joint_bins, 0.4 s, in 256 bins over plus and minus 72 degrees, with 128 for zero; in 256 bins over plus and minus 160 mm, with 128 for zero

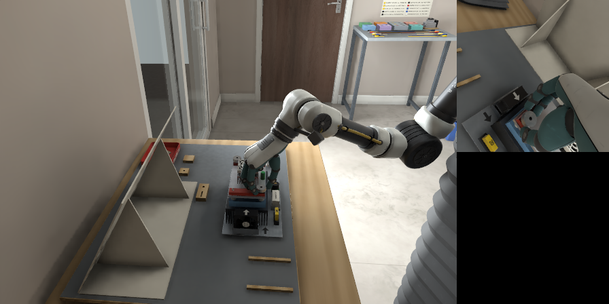R joints 16 9 102 12 -81 -4, 515 -266 952, -1 -1 -100, 99 11 -1, 24, tips 14 27 124, 24 67 126, 6 65 125, -10 40 60, -21 39 55. Torso joints 453. Base. Camera 728 378 1466, -17 -84 -52, -98 21 -2

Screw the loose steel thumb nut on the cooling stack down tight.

141 144 111 182 113 64 63 128 128 128 128 128 128 128 129 128 128 128 130 128 128 130 128 128 128 128
